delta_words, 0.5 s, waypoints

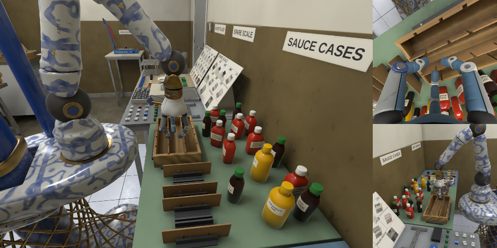R -45 364 520, -2 100 0, 76 2 65, 28, tips 0 -22 147, 19 11 146, -19 11 146. Base. Camera 465, 0 53 85, 100 0 0

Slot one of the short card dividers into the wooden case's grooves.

R right 28 up 4 near 67 ccw 32 tipright 1 close 1t500499500i500500499m500500500 B500500500
